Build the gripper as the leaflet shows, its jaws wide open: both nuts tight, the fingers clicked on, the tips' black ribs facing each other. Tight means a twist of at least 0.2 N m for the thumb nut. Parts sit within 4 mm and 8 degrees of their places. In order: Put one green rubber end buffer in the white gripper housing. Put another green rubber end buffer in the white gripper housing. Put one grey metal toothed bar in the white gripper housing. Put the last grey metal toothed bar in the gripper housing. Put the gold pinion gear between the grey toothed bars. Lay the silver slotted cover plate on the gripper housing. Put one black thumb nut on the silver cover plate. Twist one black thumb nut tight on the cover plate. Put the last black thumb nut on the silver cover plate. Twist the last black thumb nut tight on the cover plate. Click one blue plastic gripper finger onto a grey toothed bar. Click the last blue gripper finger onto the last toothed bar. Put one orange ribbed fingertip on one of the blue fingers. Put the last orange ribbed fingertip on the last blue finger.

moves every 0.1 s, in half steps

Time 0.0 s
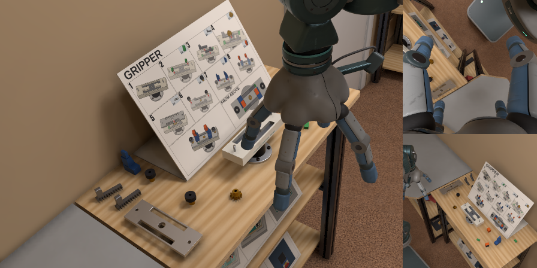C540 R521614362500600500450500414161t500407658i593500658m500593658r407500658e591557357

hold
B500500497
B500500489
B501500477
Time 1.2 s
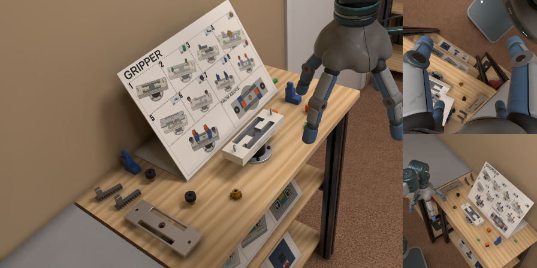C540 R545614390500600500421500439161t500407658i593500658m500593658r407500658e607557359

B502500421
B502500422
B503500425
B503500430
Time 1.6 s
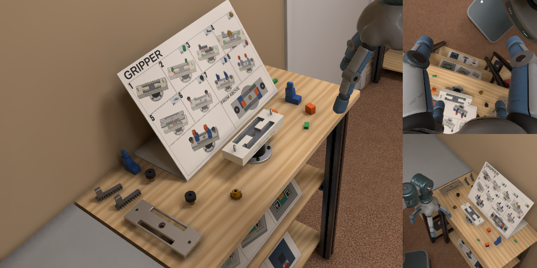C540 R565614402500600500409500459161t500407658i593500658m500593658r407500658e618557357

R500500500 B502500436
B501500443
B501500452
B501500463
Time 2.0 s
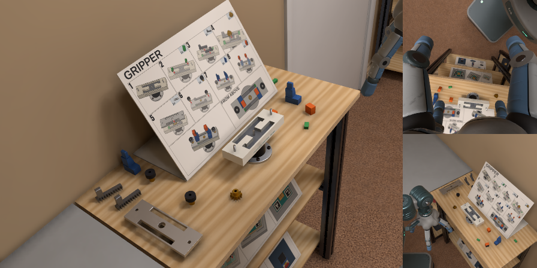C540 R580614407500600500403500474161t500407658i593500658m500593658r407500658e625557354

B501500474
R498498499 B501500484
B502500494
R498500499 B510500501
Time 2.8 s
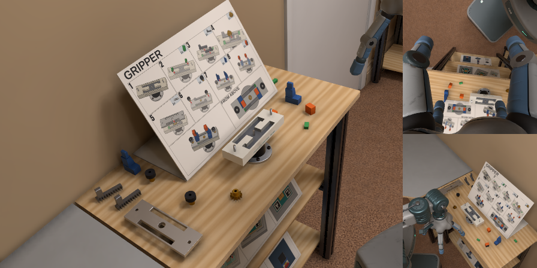C540 R577614426500600500403500477161t500407658i593500658m500593658r407500658e624557368

B558500506
B555500506
B548500506
B537500504
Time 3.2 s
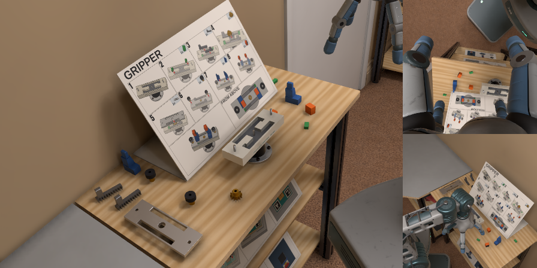C540 R570614447500600500403500475161t500407658i593500658m500593658r407500658e617557392

B523500502
B509500502
B503500510
B504500524
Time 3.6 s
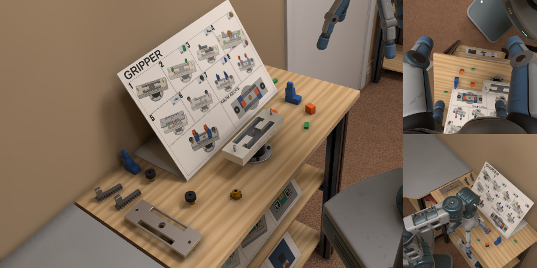C540 R568614451500600500404500473161t500407658i593500658m500593658r407500658e615557398

R498500501 B508500540
R496500501 B511501553
B513501562
B514501568
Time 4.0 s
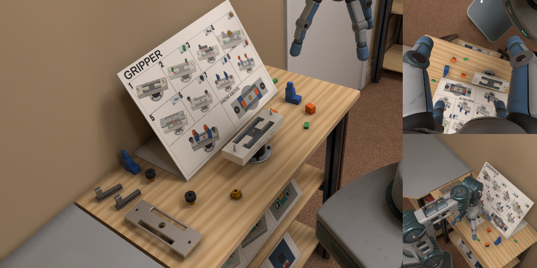C540 R550614451500600500409500458161t500407658i593500658m500593658r407500658e607557406

B515501571
B515501572
B514501568
B512501560
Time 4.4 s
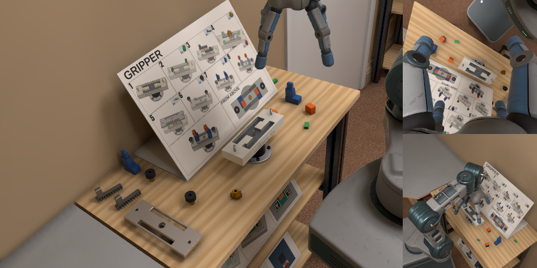C540 R529614446500600500420500440161t500407658i593500658m500593658r407500658e594557414

B511501550
B508501537
B505501523
R502500501
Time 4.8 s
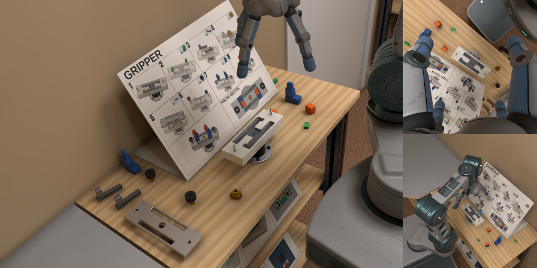C540 R520614442500600500427500432161t500407658i593500658m500593658r407500658e586557418

hold
hold
R502500501
hold
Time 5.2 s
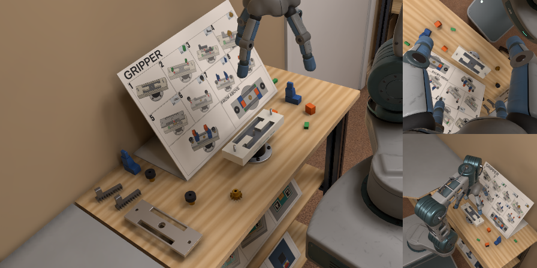C540 R520614443500600500427500432161t500407658i593500658m500593658r407500658e586557418

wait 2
B500500500
hold
Re497500487
Re494500474
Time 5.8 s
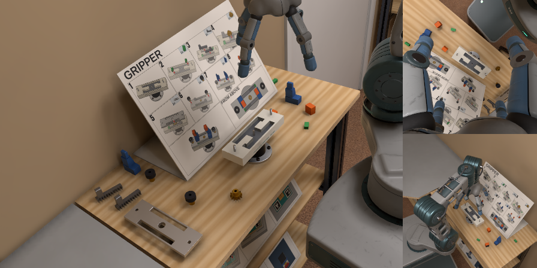C540 R520614443500600500426500432161t500407658i593500658m500593658r407500658e586557417

R498500499e492498467
R501498498e491494471
Re495486480
Re498480491
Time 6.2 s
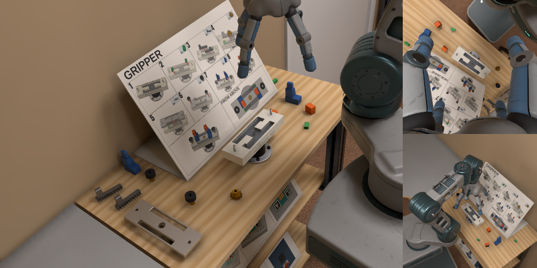C540 R520614443500600500427500432161t500407658i593500658m500593658r407500658e585556412

Re502474499
Re503474503
Re501474502
Re502478501
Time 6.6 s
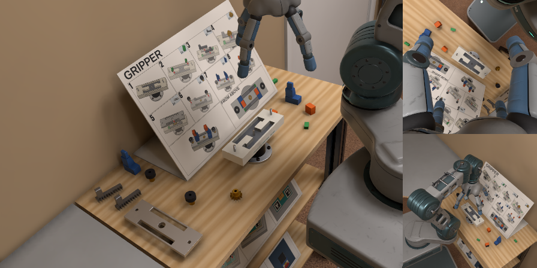C540 R520614443500600500426500432161t500407658i593500658m500593658r407500658e585550411

Re502480501
hold
R500498500e500490500
hold
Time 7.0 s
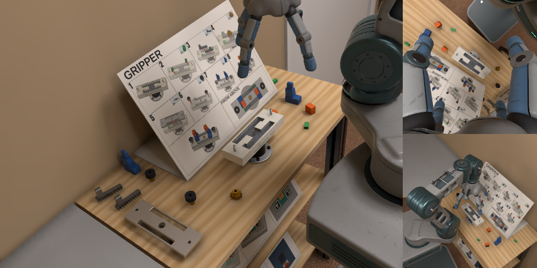C540 R520614443500600500426500432161t500407658i593500658m500593658r407500658e585547412

hold
hold
hold
R502506501500498500500t500507500i493500500m500493500r507500500
R505512503t500512500i488500500m500488500r512500500
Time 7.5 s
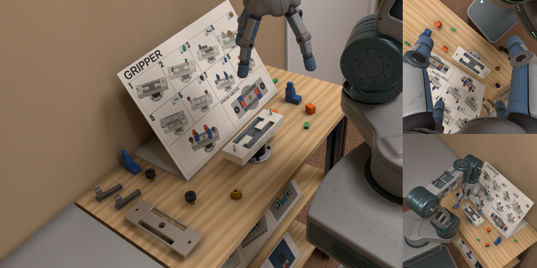C540 R520614443500600500427500432161t500408658i592500658m500592658r408500658e585547412

R511524507500494500500t500511500i489500500m500489500r511500500
R516534510500492500500t500511499i489500499m500489499r511500499
R519540513500490500500t500511500i489500500m500489500r511500500
R519542513500488500500t500511500i489500500m500489500r511500500
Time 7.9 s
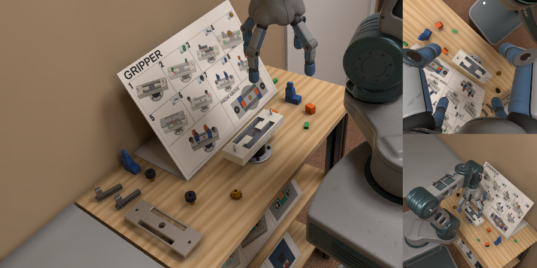C540 R523621445500600500431500428134t500424657i577500658m500577658r423500658e586547411

R519546513502488501500t500512500i488500500m500488500r512500500
R519548513502488501500t500511500i489500500m500489500r511500500
R521548516500486500500t500511500i489500500m500489500r511500500
R521548516500486500500t500512500i489500500m500489500r511500500
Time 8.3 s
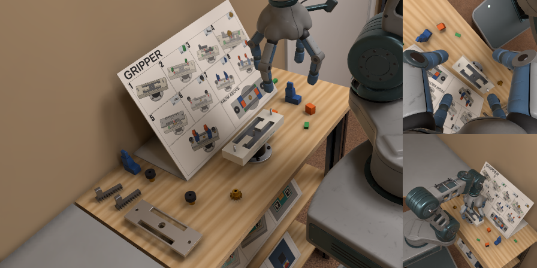C540 R527631448500600500438500422107t500438658i564500658m500564658r436500658e586546412

R521548516500486500500t500512500i489500500m500489500r511500500
R521548516502486501500t500512500i488500500m500488500r512500500e499492518
R522552518502486501500t500512500i488500500m500488500r512500500e499490527
R524552519501484502500t500512500i488500500m500488500r512500500e496490530
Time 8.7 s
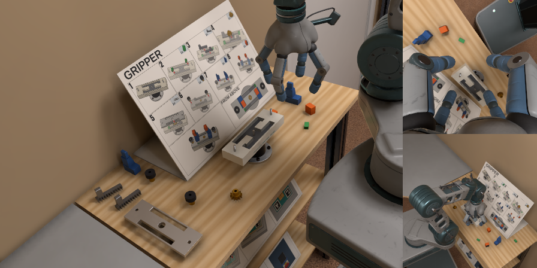C540 R532642451500600500447500416079t500453658i551500658m500551658r449500658e585544415

R522552518499484502500t500513500i487500500m500487500r513500500e490492529
R522554518500484500500t500513500i487500500m500487500r513500500e486496529
R522556518502484501500t500513500i487500500m500487500r513500500e484502531
R524558519502484501500t500511500i487500500m500487500r513500500e484506531
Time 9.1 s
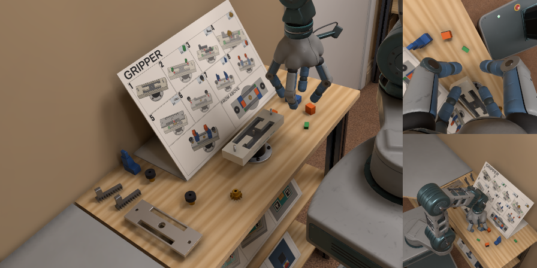C540 R536654455500600500457500410048t500469658i536500658m500536658r464500658e582543422

R526558519500484500500t500506500i488500500m500488500r512500500e483510533
R524558521500484500500t500504500i494500500m500494500r506500500e481514534
R518552517501486502500t500502499i497500499m500498499r502500499e484516529
R513542514501490502500t500505498i494500497m500494497r506500497e490518522
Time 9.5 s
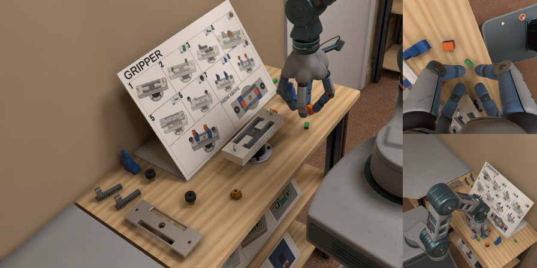C540 R541666459500600499468500405031t500476658i526500658m500526658r474500658e577546429

R509522506t500501500i498500500m500497500r503500500e495510511
R503506503t500499500e497500503
Rt500498501
hold
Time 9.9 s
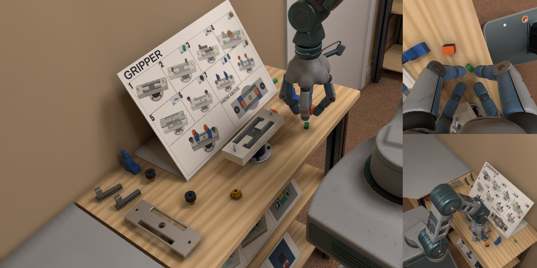C540 R542669460500600500470500405027t500477657i524500658m500523658r477500658e576547431

hold
R500518500
R498534499500498500500
R500544500
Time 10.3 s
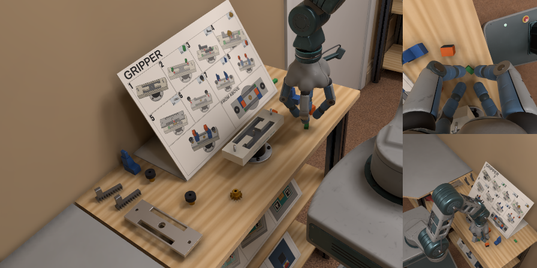C540 R542672460500600500470500405028t500477658i524500658m500523658r477500658e574548433

R501544498500498500500
R501536498
R500524500
R500512500
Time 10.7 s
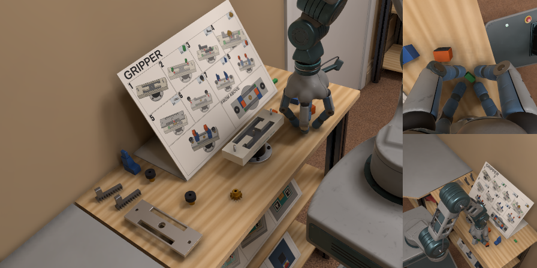C540 R542679460500600500471499404027t500477657i524500658m500523658r477500658e569551437

Rr499500500
Rm500501500
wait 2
R500504500t500499500i499500500m500501500r499500500
R500500500
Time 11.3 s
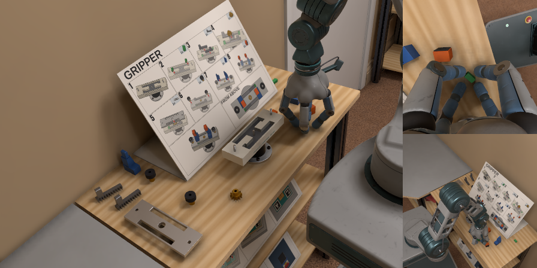C540 R542679460500600500471500404028t500477657i524500657m500523657r477500657e569551437

R502498501
R504498501500502500500
hold
R500500500500502500500i501500500
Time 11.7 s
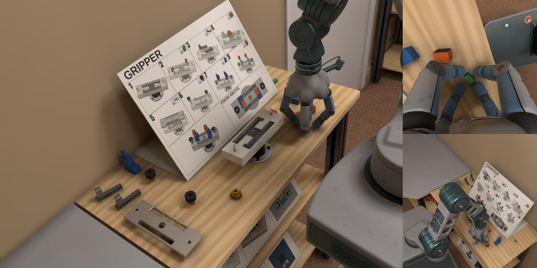C540 R542679460500600500470500405029t500476657i523500657m500524657r476500657e569551437

Rt500505500i495500500m500495500r505500500
hold
Rt500505500i495500500m500495500r505500500
Rt500505500i495500500m500495500r505500500
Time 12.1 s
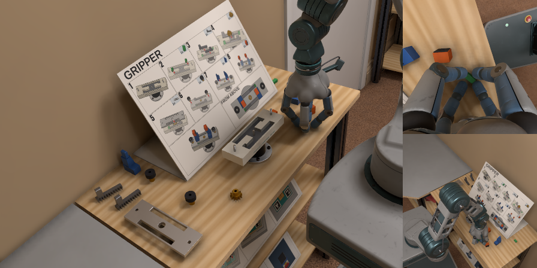C540 R542679460500600500470500405019t500481658i518500657m500519658r481500657e569551437

Rt500505500i495500500m500495500r505500500
Rt500501500i495500500m500499500r505500500
Rt500499499i495500500r505500500
Ri495500500m500500499r505500500
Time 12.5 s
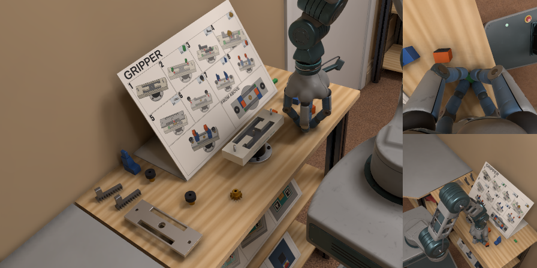C540 R542679460500600500470500405019t500481658i514500658m500519658r486500658e569551437

Ri500500499r505500500
Rt500503499i496500498m500495498r503500498
Rt500505498i493500496m500491496r506500496
Rt500504499i494500497m500493497r504500497
hold
Rm500495498
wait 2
R502480494500494500500
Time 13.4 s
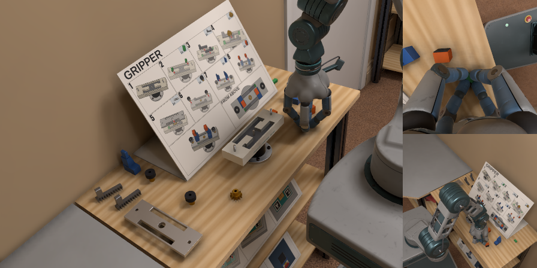C540 R542679460500600500470500405016t500483657i513500658m500518658r487500657e569551437

R500458484500486500500e539482463
R490436460500470500500e555480442
R475426438500452500500e552478435
R449432425500438500500i494500497m500494497r505500497e531480446
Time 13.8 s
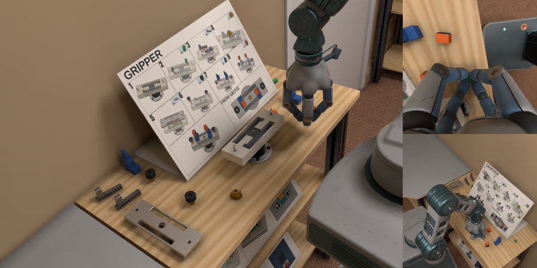C540 R540667453500600500490500400016t500483657i513500658m500518658r487500657e579547426

R425446422500430500500t500504498i493500497m500493497e505488466
R407462428502428501500
R395476435503428503500
R391492442510428509500
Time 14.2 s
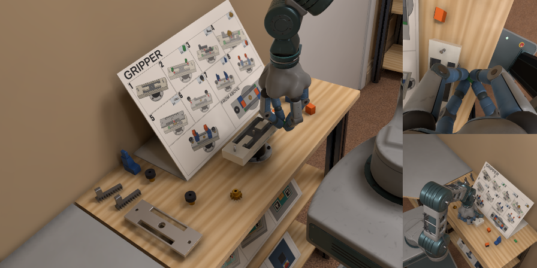C540 R522658438498600502540503409016t500483657i513500658m500518657r487500657e575545422

R393502449513432512500
R413508463512442509500
R436510477509456504500
R466510489503476503500
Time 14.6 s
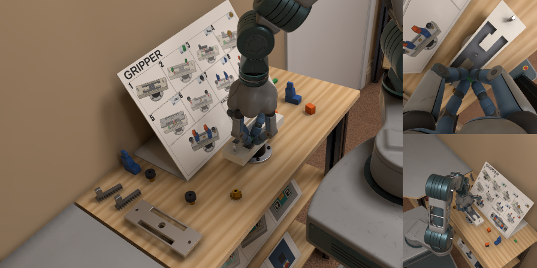C540 R503660430491599508574512434016t500483657i513500658m500518657r487500657e563547421

R488508497
R500506500t500503499i494500497m499494498r504500499
R502502501i495500498m499494498r503500499
Rm499494498
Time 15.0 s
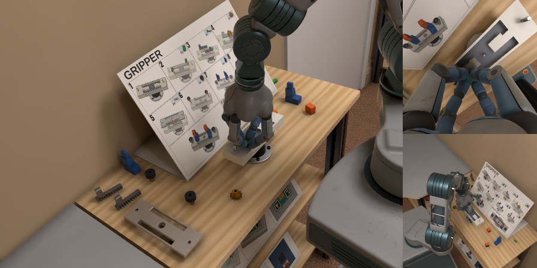C540 R502661429490599508576513437016t500483657i513500658m500518658r487500658e561547421

Rm499494497r504500498
Ri495500497m499494497
R500502500
R500506500m499495497
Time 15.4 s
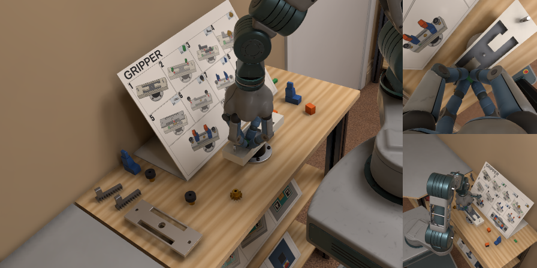C540 R502661429490599508576513437016t500483657i513500658m500517658r487500657e561547421

R501508498m499495497
R501506498m499494497
R500504500m499494498
R500502500502500501500m499494498
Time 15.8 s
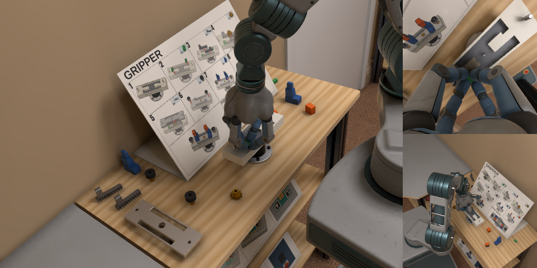C540 R502662429490599508576513437016t500483657i513500657m500518657r487500657e560547421

Rm499494498
R500500500m499494498
Rm499494498
Rm498494497
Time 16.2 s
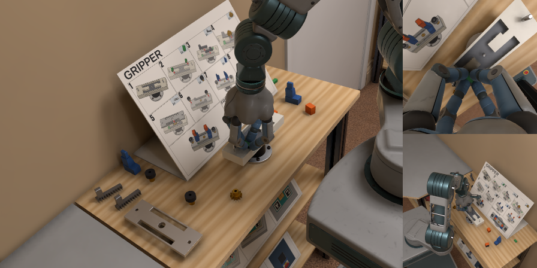C540 R502662429490599509576513437016t500483657i513500657m500518658r487500657e560547421

R501500496i495500498m498494497
R502500492m498494497
Rm498494497
Rm498494497
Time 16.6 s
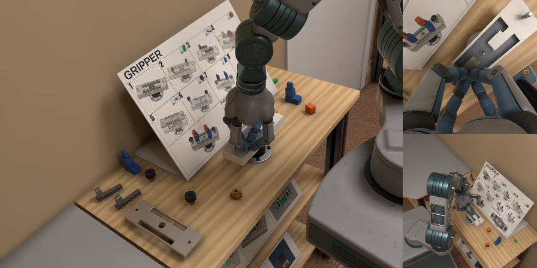C540 R502662428490599509576514437016t500483657i513500658m500517657r487500657e560547421

Rm498495497
Rt500504498i494500497m498494497r504500498
Rm498494497r505500498
Ri493500497m498493498
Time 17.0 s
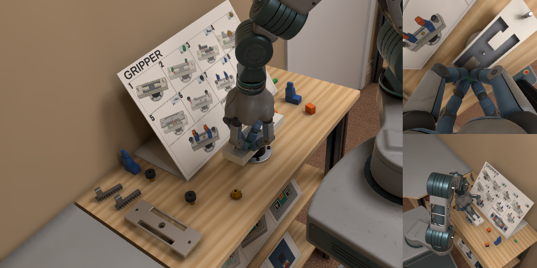C540 R502662428490599509576514437015t500483657i513500658m500517657r487500657e560547421

R499500498m498493498
Rm498493497
Rt500505498m498494497
Rm498494497
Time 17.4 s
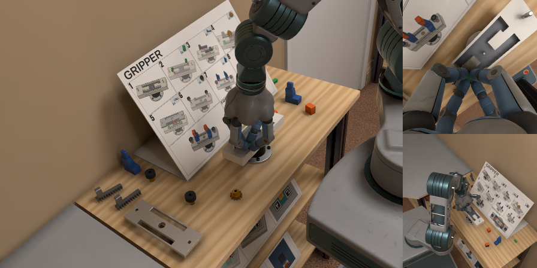C540 R502662428490599509576513437015t500483657i513500658m500517658r488500657e560547421

Rm498494497
Rm498494497
R499500498499500498500m498493497
R498502499495500495500m498493497
R498502501490498489500m498494497
R497502503487500486500m498494497
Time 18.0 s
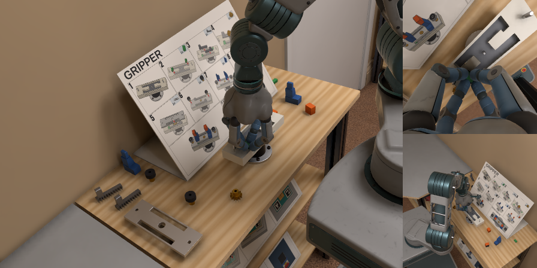C540 R502662428494600505577508437015t500483657i513500658m500517657r488500657e558548422

R496504501489500487500m498494497
R498502501494500492500m498494497
Rm498494497r503500499
Rm498494497r504500498
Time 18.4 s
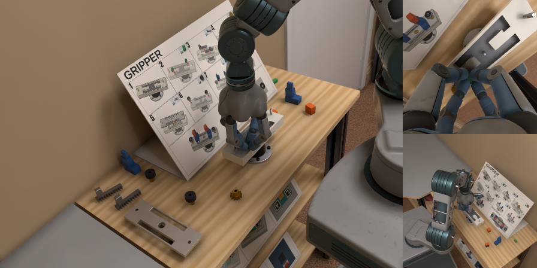C540 R501662429500600500577500436015t500483657i513500658m500517657r488500657e555549423

Rm498494497
Rm498494497
Rt500502499i497500498m499497499r502500499
Rt500501500i499500500m500500501r500500501
R500500500t500498500i502500500m500502500r498500500
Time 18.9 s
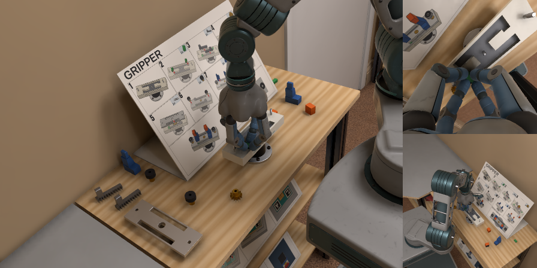C540 R502662429500600500577500436017t500482657i514500658m500518658r488500658e555549423

Rt500496500i504500500m500504500r495500500
Rt500494499i510500499m500506499r489500499
Rt500494500m500504500r490500500
Rt500498500i506500500m500502500
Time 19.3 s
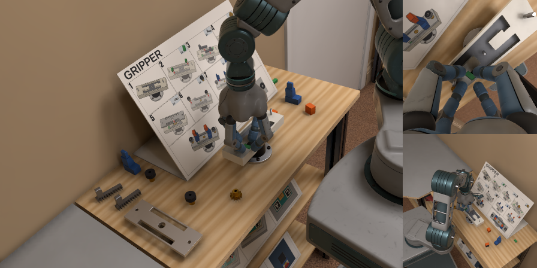C540 R502662428500600500577500436028t500476657i522500657m500523658r478500657e555549423

R501498502i501500500r498500500
R504484509500502500500
R509472521500506500500
R522468549500516500500
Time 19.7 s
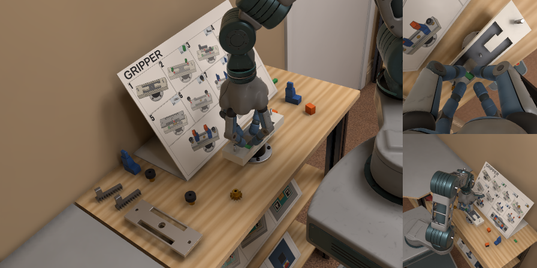C540 R503659432500600500575500434027t500477657i522500657m500523658r477500657e558548424

R535472578500524500500
R545476597500528500500
R549478606500530500500
R552484611501530498500
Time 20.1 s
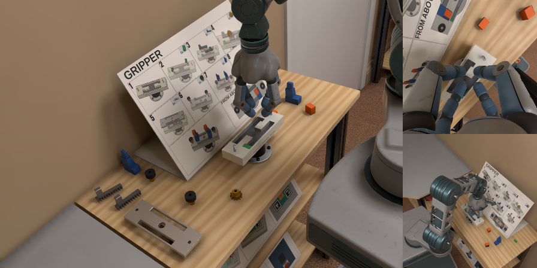C540 R512653452500600500560500420027t500477657i522500657m500523658r477500657e566547428

R551488613501530498500i501500500
R551494613500530500500
R551496613500530500500
R551500613500528500500
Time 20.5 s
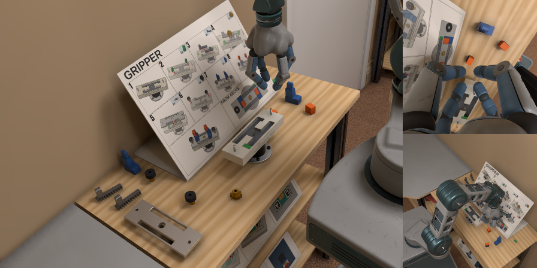C540 R523652476500600499541499409027t500477657i523500657m500523658r477500657e569548435

R547504612502528499500e506524547
R545510613502528499500
R543514613502528501500
R535522611497528503500
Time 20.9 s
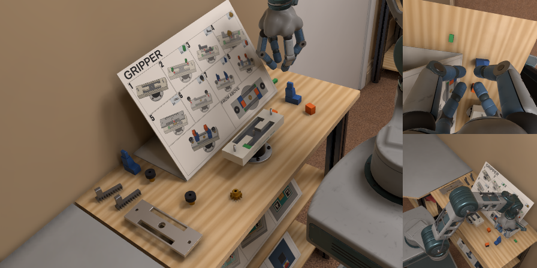C540 R533654499500600499522499402027t500477657i523500657m500523658r477500657e570554446

R525528602493526504500m500501500r499500500
R514530582490522506500
R503530561490518506500
R491532541493514504500
